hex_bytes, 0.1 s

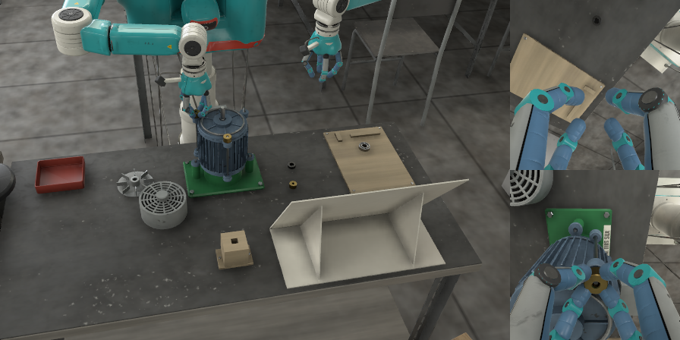R -127 899 1178, 0 100 0, 54 0 84, 16, tips 0 -14 123, 15 0 123, 0 16 123, -14 0 123. L 209 820 1260, 0 100 0, -100 0 -3, 31, tips 0 23 123, 22 0 123, 0 -22 123, -22 0 123. Base. Camera 1118, 2 69 73, 100 -4 0

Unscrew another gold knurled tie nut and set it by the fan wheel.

7FC8017FF7E87F755BFD5800800800800800800800800800800800800800800800800800800BFF800800800800800800800800800800800800800800800
